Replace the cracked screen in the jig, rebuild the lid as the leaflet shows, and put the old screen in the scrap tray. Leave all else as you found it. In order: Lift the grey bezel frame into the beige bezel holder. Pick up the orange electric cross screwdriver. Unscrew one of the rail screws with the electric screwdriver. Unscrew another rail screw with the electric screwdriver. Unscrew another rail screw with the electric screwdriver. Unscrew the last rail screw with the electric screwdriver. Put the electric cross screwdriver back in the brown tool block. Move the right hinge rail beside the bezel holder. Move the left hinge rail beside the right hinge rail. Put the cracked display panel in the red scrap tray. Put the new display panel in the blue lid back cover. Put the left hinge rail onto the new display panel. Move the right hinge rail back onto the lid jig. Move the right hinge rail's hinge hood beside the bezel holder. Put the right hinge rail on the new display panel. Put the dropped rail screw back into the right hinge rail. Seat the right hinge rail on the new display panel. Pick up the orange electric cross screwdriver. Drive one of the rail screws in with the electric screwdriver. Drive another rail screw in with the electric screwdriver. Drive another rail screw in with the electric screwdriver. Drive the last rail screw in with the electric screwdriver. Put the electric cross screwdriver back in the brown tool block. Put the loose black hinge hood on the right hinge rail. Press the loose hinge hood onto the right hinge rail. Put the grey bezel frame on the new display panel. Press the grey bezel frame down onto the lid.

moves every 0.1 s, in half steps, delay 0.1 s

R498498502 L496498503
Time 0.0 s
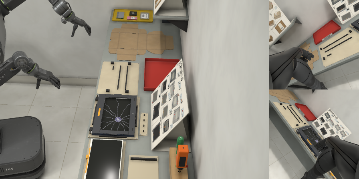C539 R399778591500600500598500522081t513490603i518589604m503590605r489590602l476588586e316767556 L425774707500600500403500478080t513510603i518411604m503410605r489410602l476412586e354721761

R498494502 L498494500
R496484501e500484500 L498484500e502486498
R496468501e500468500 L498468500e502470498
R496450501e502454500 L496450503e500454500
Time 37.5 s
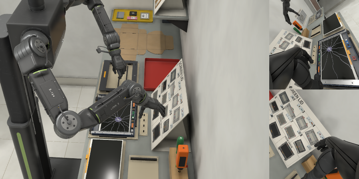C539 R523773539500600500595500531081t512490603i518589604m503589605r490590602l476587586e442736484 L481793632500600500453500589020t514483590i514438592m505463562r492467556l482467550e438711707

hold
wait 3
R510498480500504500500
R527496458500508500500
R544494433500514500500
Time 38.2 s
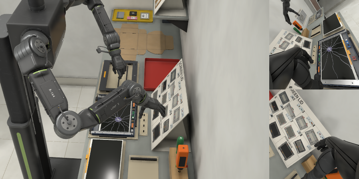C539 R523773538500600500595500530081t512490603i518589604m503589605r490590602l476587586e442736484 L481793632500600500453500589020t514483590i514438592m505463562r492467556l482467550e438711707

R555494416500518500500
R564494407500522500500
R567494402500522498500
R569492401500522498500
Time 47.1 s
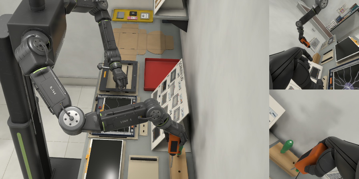C539 R542769498501600499600499502035t514514605i517562605m503562605r489560602l477557592e445728480 L486794600516585449471553579038t513495595i512426597m505463562r492467556l482467550e452722695

R370492535500478502500e409470438 L505504432465508486500t500505507i500495507
R385494550500466502500e426464451 L504504448471506489500t500504504i500496504e524536447
R408496562500456502500e451468467 L502502469t500503503
R429498564500452502500 L499500486491502496500
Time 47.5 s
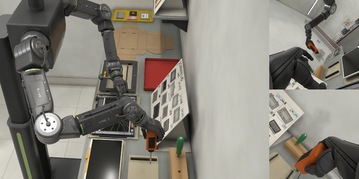C539 R518768504501600499599499516035t513514604i517562605m503562605r489560602l477557592e426723467 L487794586520569430481573566047t513502603i512419604m505463562r492467556l482467550e458731683

R447498565500450502500t501543481
R459498565502450502500
R468498565502450502500
R471498564502450500500
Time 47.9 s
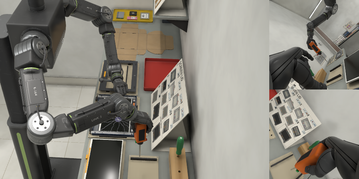C539 R510768513501600499592500540035t512514604i517562605m503562605r489560602l477557592e424721466 L487794585520567428482575564048t513502604i512420604m505463562r492467556l482467550e458731682

R471500564500452500500
R473498564500452500500
R473498564500452500500
R473498564502450500500
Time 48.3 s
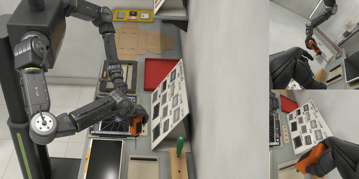C539 R505768523501600499577500564035t512514604i517562605m503562605r489560602l477557592e426723467 L487794585520567428482574564048t513502604i512420604m505463562r492467556l482467550e458731682

R473498564502450500500
R473500562500452500500
R473498562500452500500
R473500562500452500500
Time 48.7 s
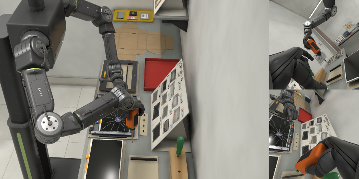C539 R501769535501600500552500585035t512514604i517562605m503562605r489560602l477557592e431726470 L487794585520567428482574564048t513502604i512420604m505463562r492467556l482467550e458731682

R473498564500452500500
R473498564500452500500
R473498562500452500500
R473498562500452500500
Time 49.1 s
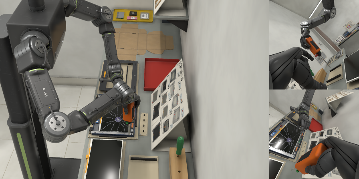C539 R497769545501600500529500596035t512514604i517562605m503562605r489560602l477557592e436729474 L487794585520567428482574564048t513502604i512420604m505463562r492467556l482467550e458731682

R473500562502452500500
R475498560502454500500e543506533
R477498551500460500500e543492524
R481498540500470500500e540482517
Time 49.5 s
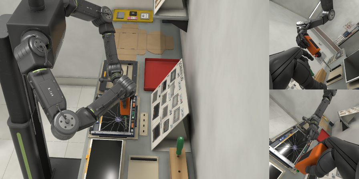C539 R493769555501600500501500600035t512514604i517562605m503562605r489560602l477557592e442732480 L487794585520567428482574564048t513502604i512420604m505463562r492467556l482467550e458731682

R488498523500482500500e526486509
hold
hold
hold
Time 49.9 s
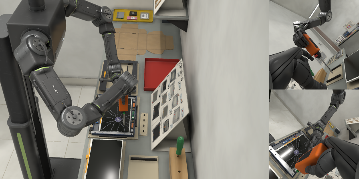C539 R491770560501600500487500599035t511514604i517562605m503562605r489560602l477557592e447729482 L487794585520567428482574564048t513502604i512420604m505463562r492467556l482467550e458731682

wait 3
L498500502
hold
L498500502
hold
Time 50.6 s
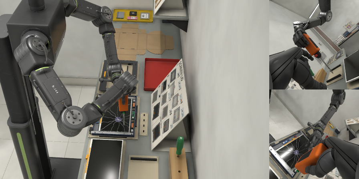C539 R491770560501600501487499599035t511514604i517562605m503562605r489560602l477557592e447729482 L487794585520567428482574564048t513502604i512420604m505463562r492467556l482467550e458731682

hold
L502498479
Rt504543481m500485495r502492498 L506496458
L508496448
L507496452
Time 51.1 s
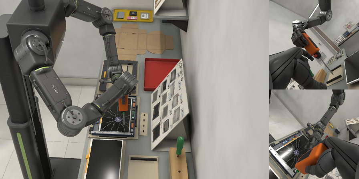C539 R491770560501600501487499599035t512514604i517562605m503562605r489560602l477557592e447729482 L488794580520567428482575564048t513502604i512420604m505463562r492467556l482467550e460733679

L502498459
L500498467
L498498478
L498498488
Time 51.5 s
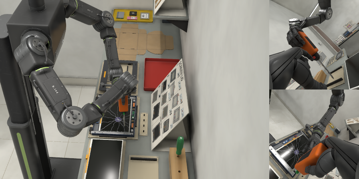C539 R491770560501600500487500599035t512514604i517562605m503562605r490560602l477557592e447729482 L489794575520567428482575564047t513502604i512421604m505463562r492467556l482467550e460735676

hold
L497498505
L497500525i501498500
L493500548
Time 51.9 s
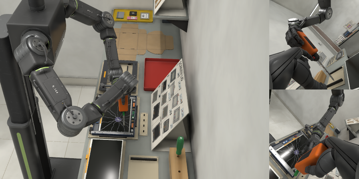C539 R491770560501600500487500599035t512514604i517562605m503562605r490560602l477557592e447729482 L489794574520567428482575564047t513502604i512420604m505463562r492467556l482467550e460736675

L492498563i500499500
L492498563e494474534
L494498544i500501500e500480520
L496498523500500500500
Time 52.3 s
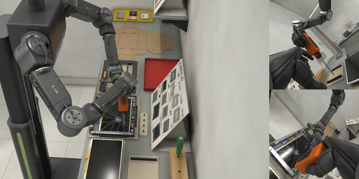C539 R491770560501600501487499599035t512514604i517562605m503562605r490560602l477557592e447729482 L488794584520567428482574564048t513502604i513419604m505463562r492467556l482467550e459732681

hold
hold
hold
hold
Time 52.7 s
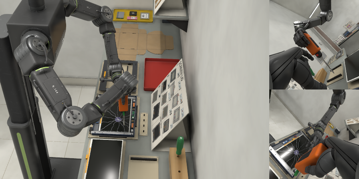C539 R491770560501600501487499599035t512514604i517562605m503562605r490560602l477557592e447729482 L488794585520567428482574564048t513502604i513420604m505463562r492467556l482467550e459731682

R503502504500508500500 L501502528506502501500t500498499i500502500
R509508506500520500500 L505506558511502504500t500491501i500509501m500500499r500499499l501500499
R516516509500532502500 L510510594519504505500t500500499i500502497m500500501r500499500l501500500
R520520510498540502500 L510512616522506506500t500498495i500502493
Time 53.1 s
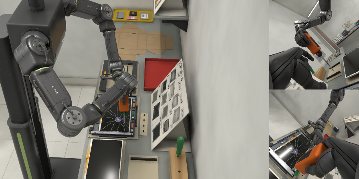C539 R492771561501600501494499600035t512514604i517562605m503562605r490560602l477557592e447730482 L489795591519570431482572567041t513498604i513424605m505463562r492466555l482467550e459729684

R523522512500544500500 L510514630526508507500t500500493i500500493m500500501
R523524512500546500500 L512514636526508507500t500497494i500502494
R523524512500546500500 L512514636528508507500t500496493i500504494e487446539
R525524512500546500500 L512514636528508509500t500495494i500504494e477456539
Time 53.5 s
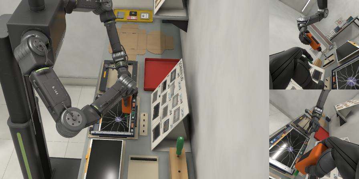C539 R496775563499600500519500598035t512514604i517562605m503562605r490560602l477557592e446732483 L490797613514580441482561577038t513496597i513427597m505463563r492466556l483467550e458719692

R523528512500546500500 L512516636528508509500t500495495i500504496e470468536
R523530512500542500500 L512516636528508509500t500496497i500505498e471478530
R516538507500532500500 L512516636528508507500t500495498i500505499e476482523
R509540504500522500500 L512516636528508507500i500505500e487484515
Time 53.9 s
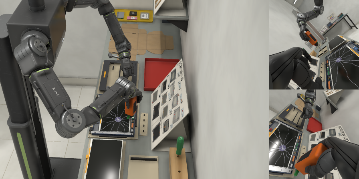C539 R500781565499600500544500590035t512514604i517562605m503562605r490560602l477557592e445736486 L492800637507588454483547587029t513490591i513432591m505463563r492466556l483467550e453712699

R502532502 L511516634528508509500t501495499i501504500e490490510
L512516628528506509500t501495499i501505499m500500499r500500499e495494505
L508514608524506508500t501487497i502512496m500500497r500500498l500500498e500500500
L506510584519504505500t500498500i500502500m501500500r500501500l499500500
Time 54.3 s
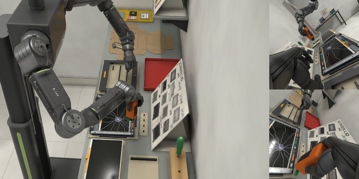C539 R501786565499600501550500587036t512514604i517562605m503562605r490560602l477557592e443739488 L494803660501595468485532593020t514484590i514439591m505463562r492466555l483467550e450710701

L502506553t500500501m500500501r500500501
L501502524506502501500r500500501l500500501
hold
hold
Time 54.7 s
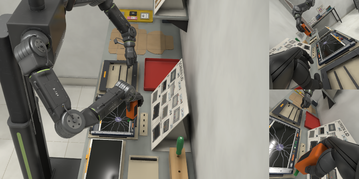C539 R501786565499600500550500587036t512514604i517562605m503562605r490560602l477557592e443739488 L495805669499596474486526596018t514482590i514440591m505463562r492466556l482467550e450710701

hold
hold
hold
L497498496
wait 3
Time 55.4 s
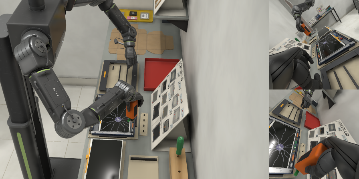C539 R501786565499600500550500587036t512514604i517562605m503562605r490560602l477557592e443739488 L495805669499597474487526596018t514482591i514440591m505463562r492466556l482467550e450710701

R497504496
R499512494
R499516494
R497516496
R498516498
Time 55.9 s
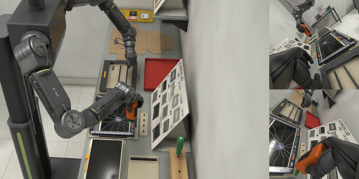C539 R502788565499600500550500587036t512514604i517562605m503562605r490560602l477557592e443739488 L495805669499597474487526596018t514482591i514440591m505463562r492466556l482467550e450710701

R496514499
R496514499r501493498
hold
hold
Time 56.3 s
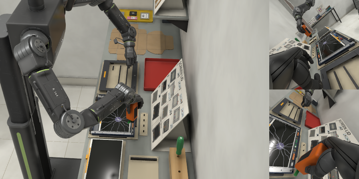C539 R501789565499600501550500587035t512514604i517562605m503562605r490560602l477557592e443740488 L495805669499597474487526596018t514482591i514440591m505463562r492466556l482467550e450710701

hold
hold
hold
hold
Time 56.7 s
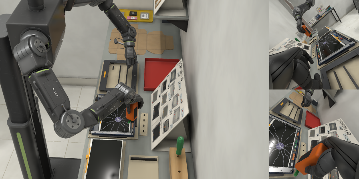C539 R502789565499600501550500587035t512513604i517562605m503561605r490560602l477557592e443740488 L495805669499597474487526596018t514482591i514440591m505463562r492466556l482467550e451710701

hold
hold
R497514494
hold
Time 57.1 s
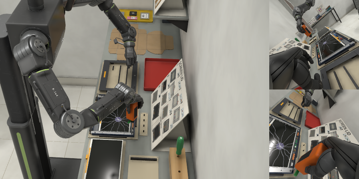C539 R502789565499600501550500587035t512513604i517562605m503561605r490560602l477557592e443740488 L495805669499597474487526596018t514482591i514440591m505463562r492466556l482467550e450710701

hold
hold
Rt504544481i500475492m501486496r501494499
Rt506545480m501487496r500495499
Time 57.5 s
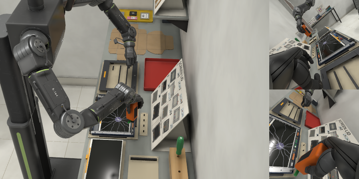C539 R502789565499600501550500587035t512513604i517562605m503561605r490560602l477557592e443740488 L495805669499597474487526596018t514482591i514440591m505463562r492466556l482467550e451710701

hold
hold
hold
hold
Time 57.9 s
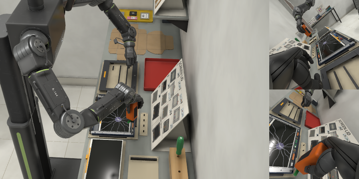C539 R502789565499600501550500587035t514514604i518562605m503561605r489560602l477557592e443740488 L495805669499597474487526596018t514482591i514440591m505463562r492466556l482467550e451710701

hold
hold
hold
hold
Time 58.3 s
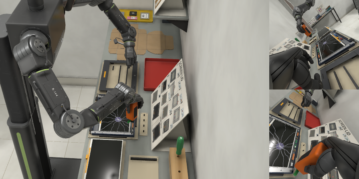C539 R502788565499600501550500587035t514514604i518562605m503561605r489560602l477557592e443740488 L495805669499597474487526596018t514482591i514440591m505463562r492466556l482467550e451710701

hold
hold
hold
hold
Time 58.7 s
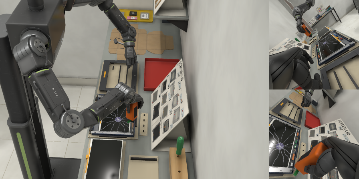C539 R502788565499600501550500587035t514514604i518562605m503561605r489560602l477557592e443740488 L495805669499597474487526596018t514482591i514440591m505463562r492466556l482467550e451710701

R497514496
R497504496
R497488496
R496468501
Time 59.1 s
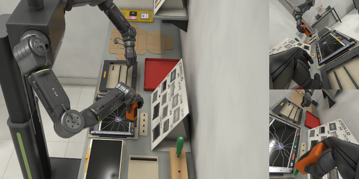C539 R502788565499600501550500587035t514514604i518562605m503561605r489560602l477557592e443740488 L495805669499597474487526596018t514482591i514440591m505463562r492466556l482467550e450710701

R496450513
R499452551500502500500
R501468589500504500500
R502486620 L496498499
